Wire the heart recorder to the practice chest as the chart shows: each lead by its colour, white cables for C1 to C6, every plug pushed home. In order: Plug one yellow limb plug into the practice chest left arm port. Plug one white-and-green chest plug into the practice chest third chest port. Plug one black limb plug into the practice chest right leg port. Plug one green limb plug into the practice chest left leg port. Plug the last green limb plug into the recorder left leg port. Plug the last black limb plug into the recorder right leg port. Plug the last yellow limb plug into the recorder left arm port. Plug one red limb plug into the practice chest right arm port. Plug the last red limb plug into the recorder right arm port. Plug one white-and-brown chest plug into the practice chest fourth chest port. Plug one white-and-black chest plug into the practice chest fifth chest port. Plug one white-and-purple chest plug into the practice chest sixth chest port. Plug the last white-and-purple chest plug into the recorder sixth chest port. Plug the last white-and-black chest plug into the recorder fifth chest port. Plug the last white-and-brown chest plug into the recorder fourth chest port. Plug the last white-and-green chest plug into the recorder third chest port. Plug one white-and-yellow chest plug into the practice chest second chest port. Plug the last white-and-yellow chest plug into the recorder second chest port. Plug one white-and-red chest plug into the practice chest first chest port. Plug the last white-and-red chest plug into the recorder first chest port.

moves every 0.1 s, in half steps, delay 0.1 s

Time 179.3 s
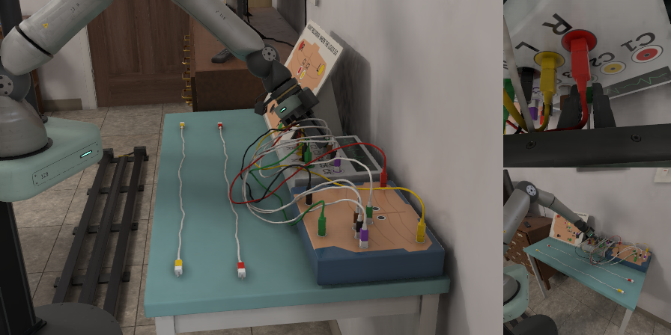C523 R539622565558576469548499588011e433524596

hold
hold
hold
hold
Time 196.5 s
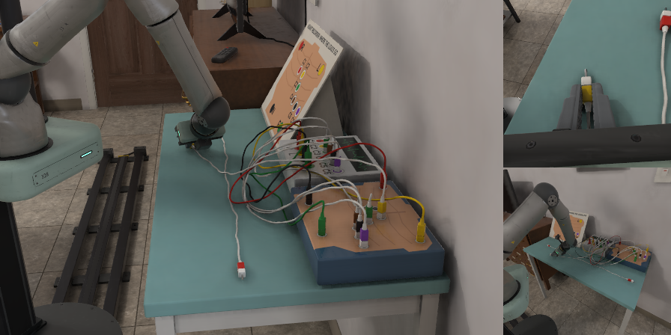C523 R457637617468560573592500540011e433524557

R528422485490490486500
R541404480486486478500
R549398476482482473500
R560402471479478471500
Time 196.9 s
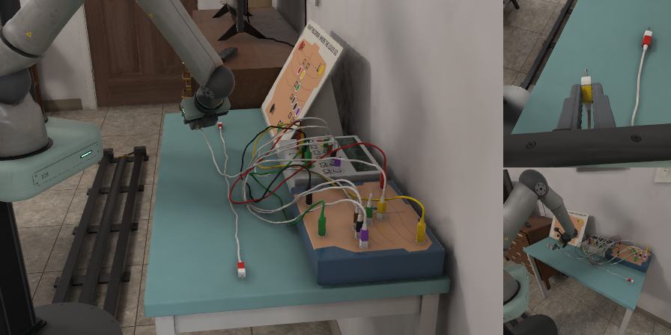C523 R464620613471570566588492547011e420510564

R574414461475476466500
R588434452473474459500
R598456447471472455500
R605472444467470453500
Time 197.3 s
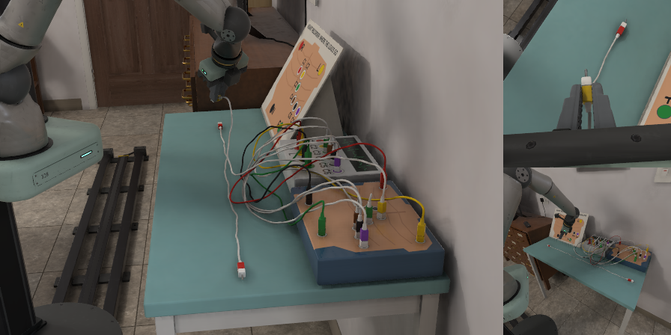C523 R484602602486589543570478569011e415505569

R609480442466468451500
R605482444467468450500
R604484443465468449500
R601486444465468449500
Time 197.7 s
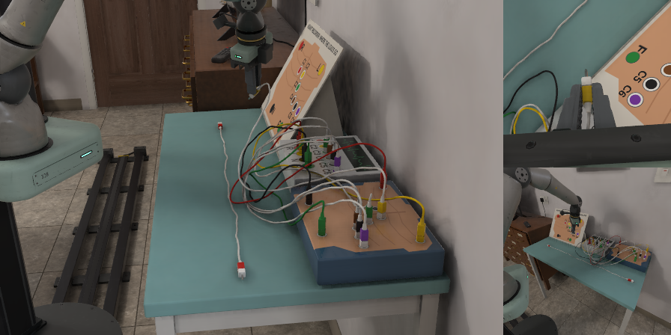C523 R505597591510597521545477586011e416506571

R601488444467468450500
R599492443469470451500
R595500445467470453500
R578522455472476460500
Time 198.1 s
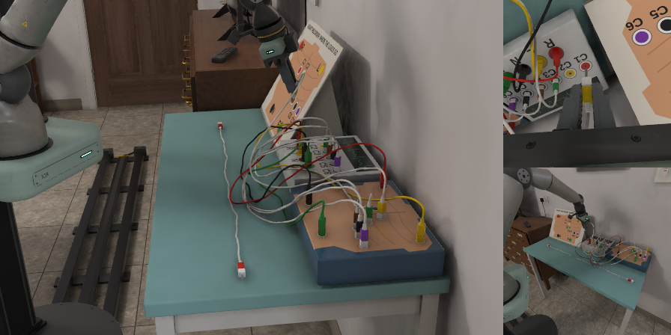C523 R530595578546589502512491599011e419508571

R550554471482484473500
R526574487490490483500
R511578495494494491500
R502570501498496496500
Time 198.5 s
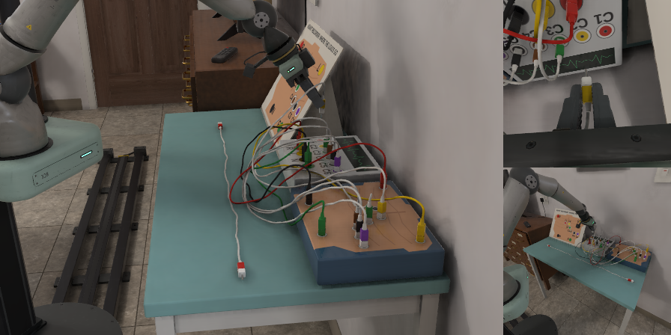C523 R537608574559581499503499600011e426513572

R500554500500498497500
R498534499
R499514502
hold
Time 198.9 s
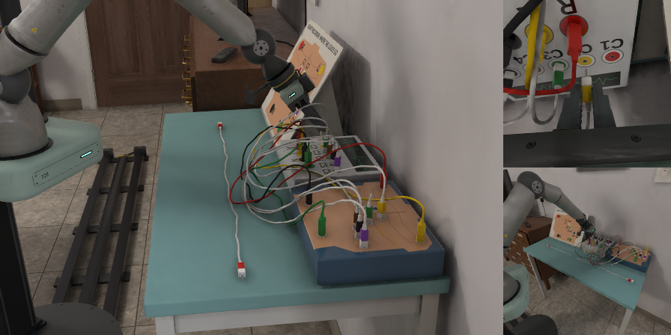C523 R537616574560580499502500600011e429516572

hold
hold
R500502497
R501506496
R502508497
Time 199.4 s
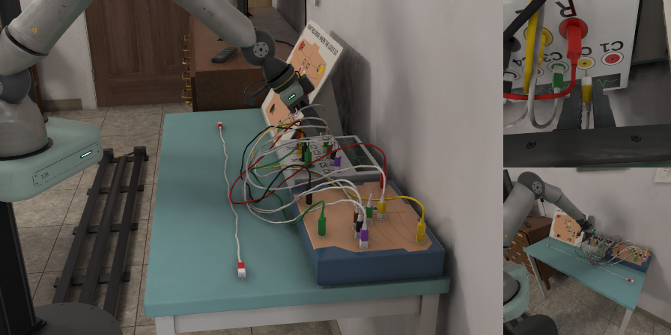C523 R537616574560580499502500600011e429516572

R503510500498500499500
R500510500
R499510502
R500510500
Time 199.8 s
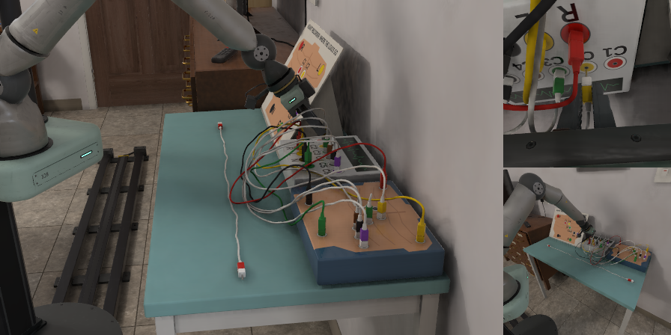C523 R538619573560580499502500600011e430517573

R500512500
R500518500
R500522500
R501520498
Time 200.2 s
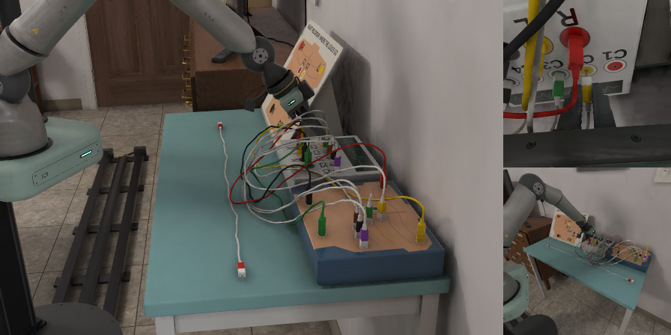C523 R538620574560580499502500600011e431518573

R501518498
R501522498
R501524498
R501528498
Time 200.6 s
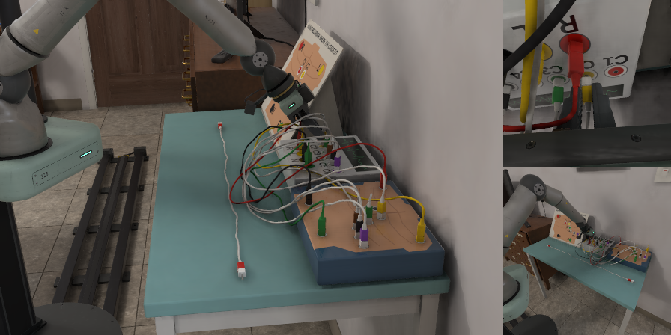C523 R538621574561579499502500600011e431519573

R501526498
R501530498
R503502500499500502500
R501502498500500503500
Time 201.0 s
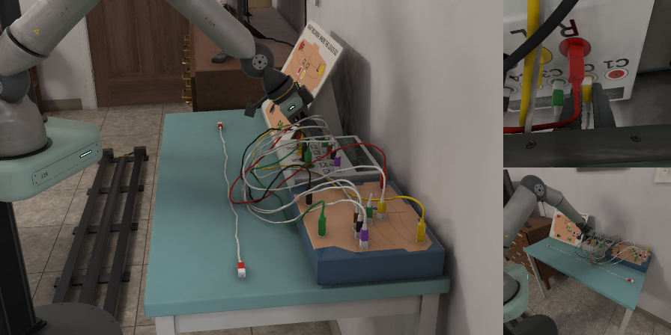C523 R538622574561579499502500600011e431519573

hold
hold
hold
hold
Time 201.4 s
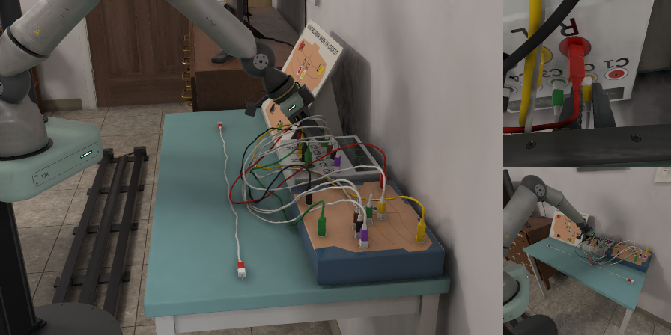C523 R538622574560580499501500600011e431519572

R501504498499500502510
R501504498499500502508
R500502500
hold
R497494500
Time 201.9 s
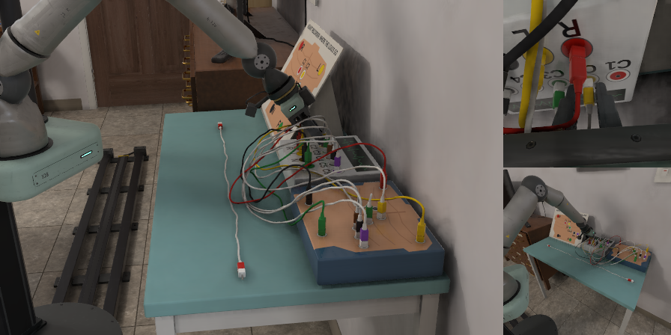C523 R538622573560580499501500600019e431519573

R488480499
R478458499499498502500
R475432497494492505500
R469414488485484514500
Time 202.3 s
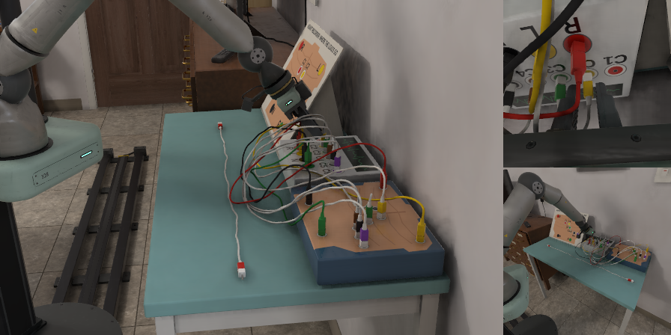C523 R534616573559581499500501600019e426513572

R464404475477474523500
R460414452469466530500
R454450416464460533500
R449486388463458535500
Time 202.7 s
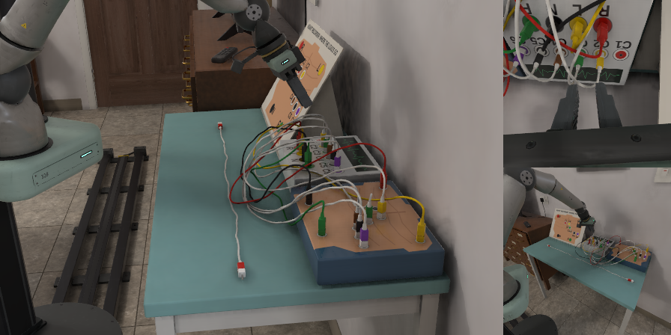C523 R526597565545589493477519595019e417507565

R448506376463458535500
R448512376463460535500
R445512376463460535500
R445512376463458535500
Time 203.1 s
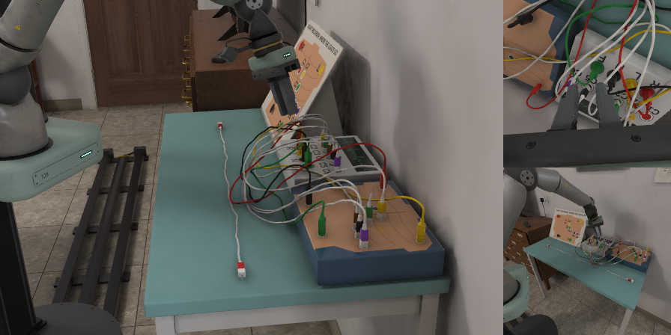C523 R515598538525594478442533575019e417508558

R447512374461458534500
R448512376461458534500
R447512377463458535500
R448514376461460534500
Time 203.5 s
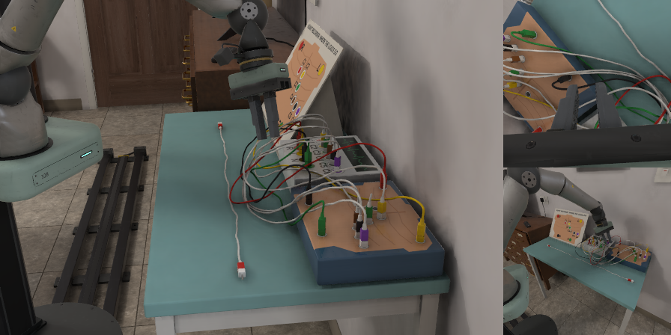C523 R502601507510588454411529536019e416509553

R449518378463460532500
R455532390466462530500
R468560414472468526500
R480584442475474522500
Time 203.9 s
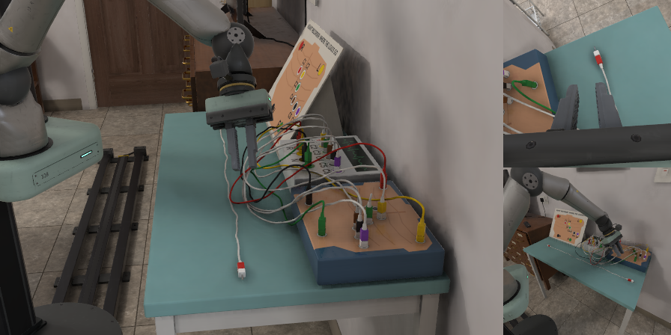C523 R493606484507577437401514507019e419513549

R492596470480480515500
R499596487486486510500
R503580495490490508500
R501556496494492505500
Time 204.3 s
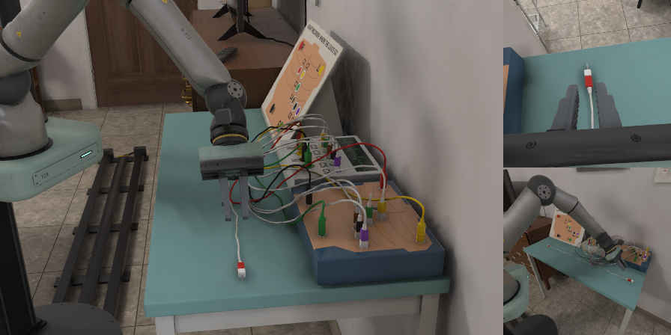C523 R491628478508569428400502491019e430523550

R500528500
hold
hold
R500500500
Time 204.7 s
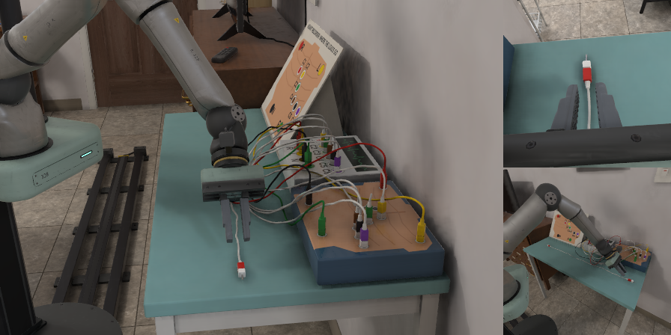C523 R491632478508568427401501489019e432525550

R502502494
R503504478
R504510463500502500500
R503516458
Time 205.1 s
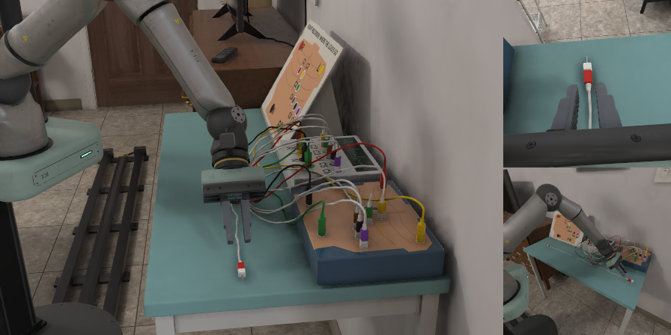C523 R492632475508568427401501489019e433528547

R502520462500502500500
R502522477
R501520488
R501518496
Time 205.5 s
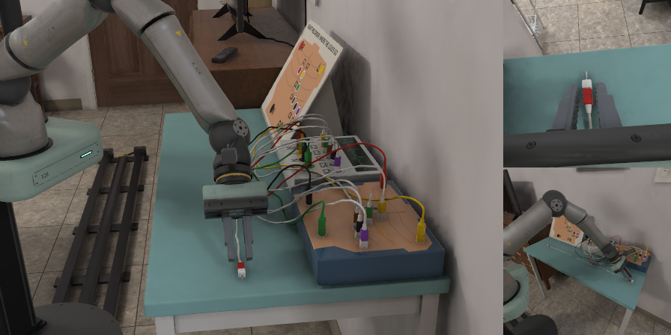C523 R492637468507568427400500491019e435532544

R501514498
hold
hold
hold
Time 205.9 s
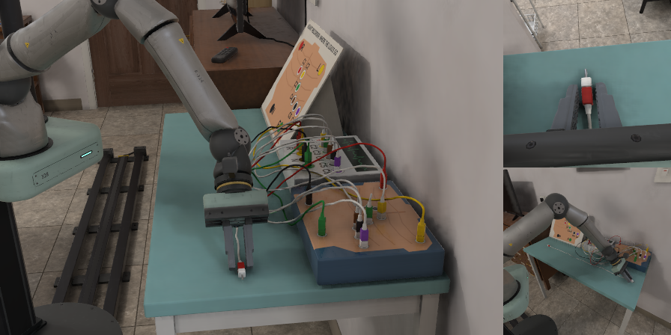C523 R492639467507568427400501491019e435534544

hold
R500500500500500500481
hold
hold
hold
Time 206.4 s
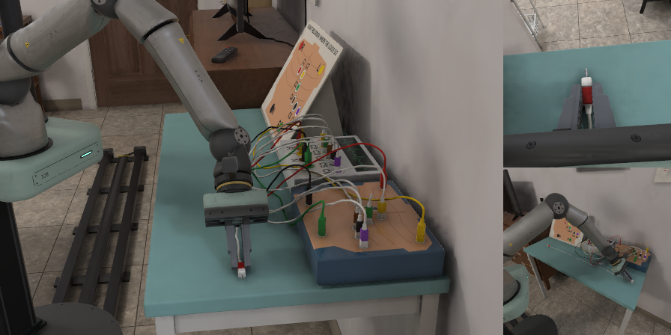C523 R492639467507568427400501491011e435534544

R500496500
R500480500
R506456502504504498500
R520426509514516488500
R537402516522526476500
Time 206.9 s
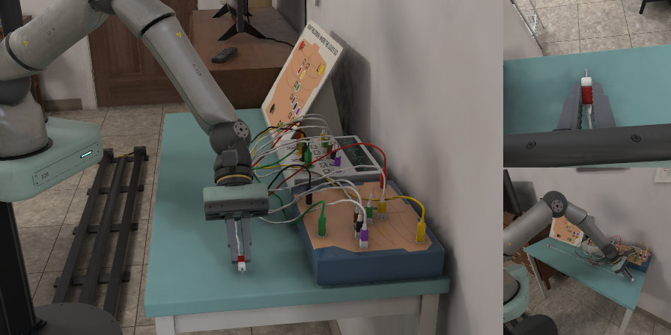C523 R493632468507570428400503493011e431528543

R547394523529534466500
R556404528534540463500
R567424530536544459500
R573444532537544458500
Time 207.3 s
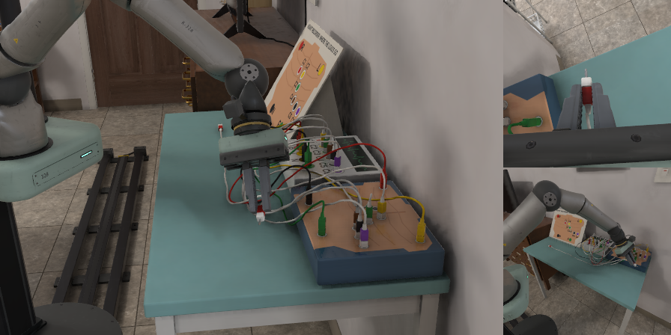C523 R507609474510584447409529529011e425523538

R573462535537544458500
R572474533538546456500
R569482531538546456500
R564484528538546456500
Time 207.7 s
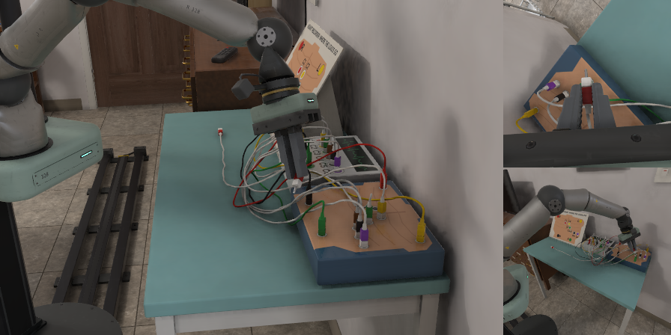C523 R522602482524591467438540568011e427528535

R564484528538546456500
R562484527537544458500
R561486528537544458500
R560490530538546456500
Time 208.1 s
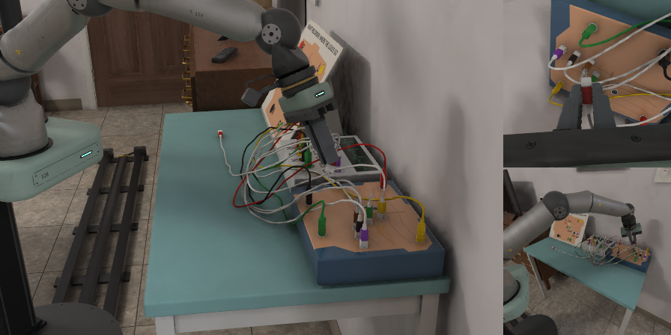C523 R536599488544588482479530593011e428531532

R561498531538546456500
R556516528533542460500
R539546520524530470500
R522570511515518482500
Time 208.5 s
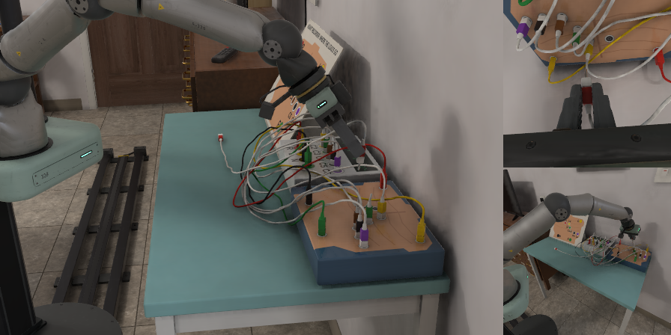C523 R547601494562577486512508599011e429533532

R510578502508510489500
R508570503505506493500
R514550512
R519532521
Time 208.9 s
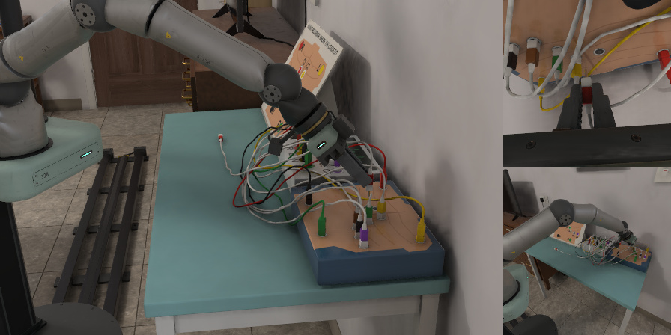C523 R550616495567573486520500598011e432540531

R519514521500500500500
R514504515
hold
hold
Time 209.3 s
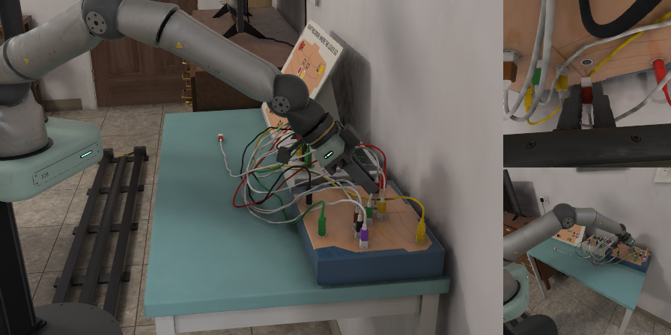C523 R554619499567573486520500598011e435542533

R500498500
hold
R500500500
R500504500
R500508500
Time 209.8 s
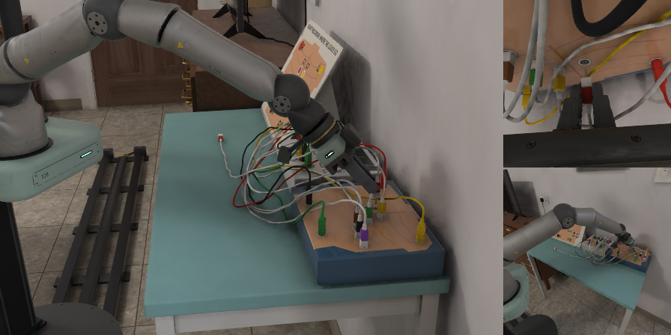C523 R554620499567573486520500598011e435542533

R501510498
R501510498
R500510500
R499512502
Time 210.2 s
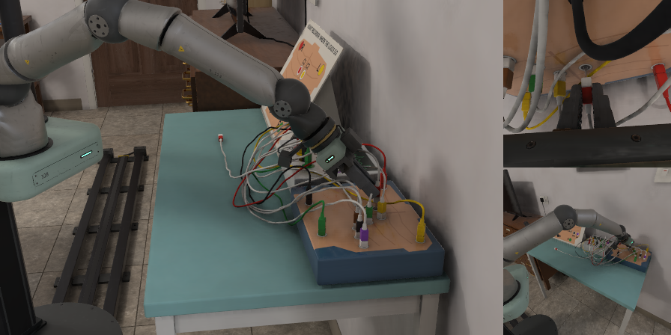C523 R554622499567573486520500598011e436543533

R500512500
R502514501
R500516500
R500520500
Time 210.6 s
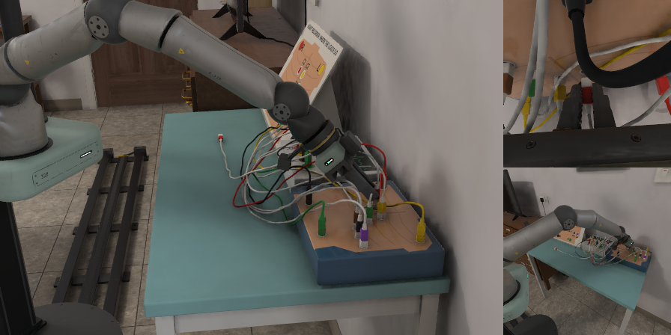C523 R554623499567573486520500598011e436544533

R502520501
R502522501
R502526501
R502530501
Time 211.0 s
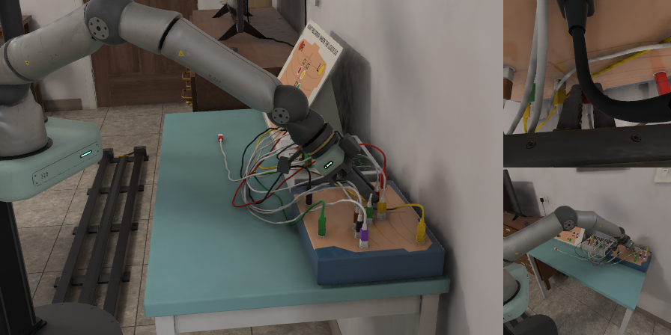C523 R554624499568572486520500598011e436544533

R502532501
R503502500500500503500
hold
hold
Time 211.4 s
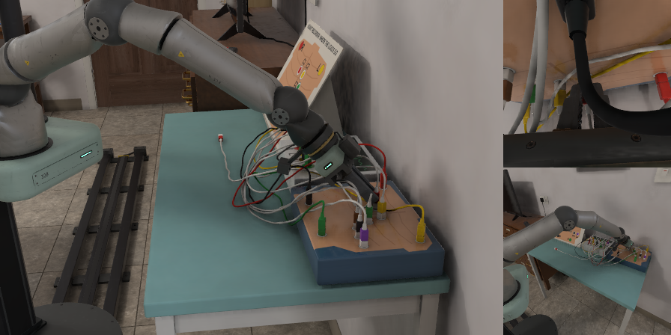C523 R554624499567573486520500598011e436544533

hold
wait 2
R502496501
R502490501
R500482500500500500500
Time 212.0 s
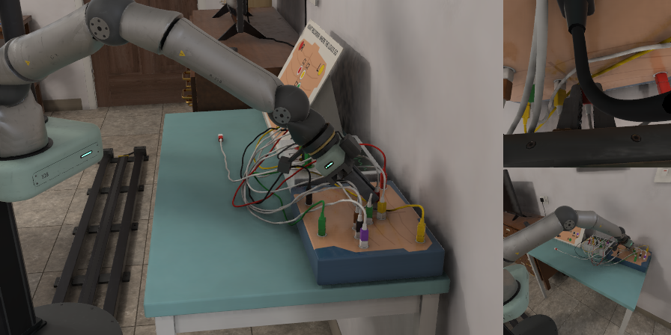C523 R554623499567573486521500598011e436544533

R502484501
R505488503
R510498507
R515502510
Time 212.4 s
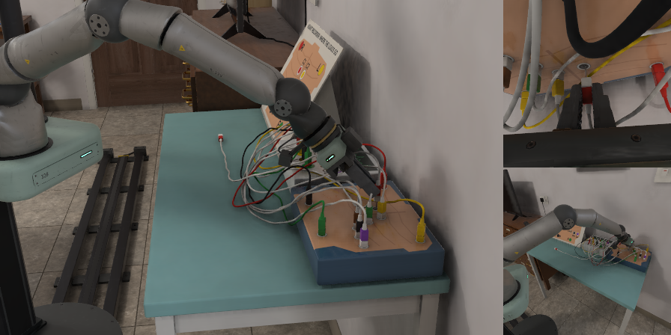C523 R555621500567573486520500598011e436543534

R517502514
R518502515
R518500513
R515500510
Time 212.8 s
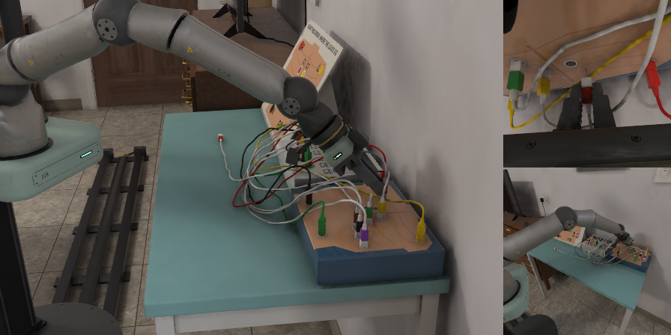C523 R559621503567573486521500598011e439546536

R510502507
R498500499
R487496491
R479494485
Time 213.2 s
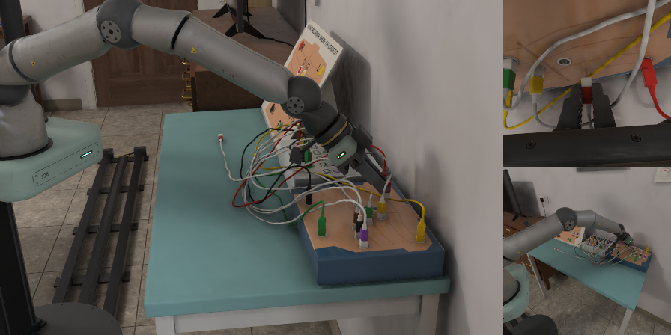C523 R558621502567573486521500598011e439546536

R475496483
R477496484
R482496487
R492498494
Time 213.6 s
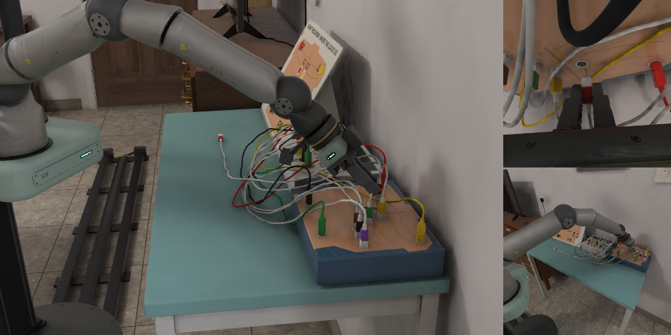C523 R554620499567573486520500598011e435542534

hold
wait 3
R500502500
R501506498
R501510498
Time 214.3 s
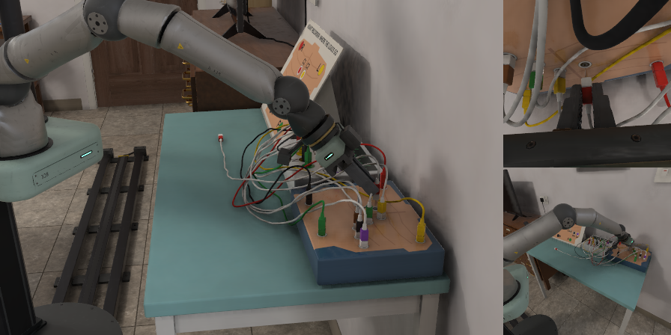C523 R554620499567573486520500598011e435542533

R500510500
R500510500
R500512500
R500514500
